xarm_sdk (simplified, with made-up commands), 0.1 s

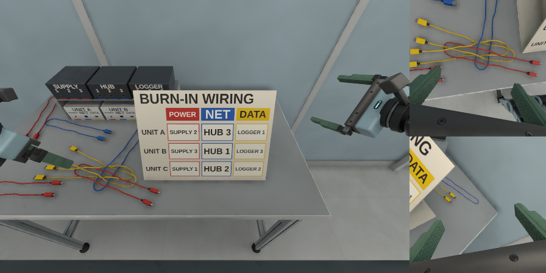R 535 -328 278, 84 38 -38, 53 -47 70, 110. L 409 385 203, 30 -11 -95, -34 -94 0, 110. Base. Head 0 48. Camera 164 0 547, 67 0 -74, 0 -100 0
right.set_servo_cartesian([534.7, -327.8, 277.7, 118.7, -37.0, 96.0])
right.set_gripper_position(850)
left.set_servo_cartesian([408.9, 384.8, 202.7, -179.8, -18.5, -20.0])
left.set_gripper_position(850)
base.move(0.0, 0.0, 0.0)
head.move(0.0, 48.0)

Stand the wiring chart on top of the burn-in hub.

right.set_servo_cartesian([521.8, -344.7, 254.9, 135.4, -40.8, 76.3])
left.set_servo_cartesian([408.9, 384.8, 202.7, -179.8, -18.5, -19.9])
base.move(-0.1, 0.2, 0.0)
